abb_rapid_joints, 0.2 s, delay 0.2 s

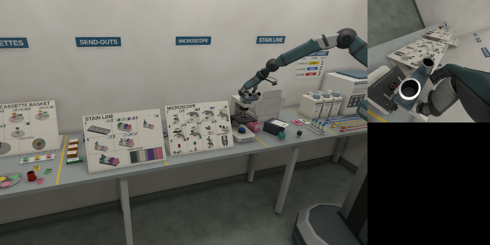R joints 24 47 78 17 -49, 700 -303 313, -1 -49 -87, 96 23 -14, 54, tips 12 11 124, 23 80 125, 5 80 125. Torso joints 756. Base. Camera 1105 1143 796, 0 -90 -43, -100 -1 3
MoveAbsJ [24.0,46.5,77.7,16.8,-48.8], vmax, fine, tool0;
g_MoveTo 54.1;
Set_thumb [12.4,10.9,124.2];
Set_index [22.8,79.6,125.4];
Set_middle [5.1,80.4,125.2];
Set_torso [756.2];
Set_base [0.0,0.0,0.0];

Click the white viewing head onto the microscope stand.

MoveAbsJ [24.1,46.7,77.0,17.9,-49.2], vmax, fine, tool0;
g_MoveTo 79.3;
Set_thumb [14.3,-3.0,123.2];
Set_index [23.4,96.1,125.3];
Set_middle [6.1,93.0,125.1];
Set_base [0.0,0.0,0.1];
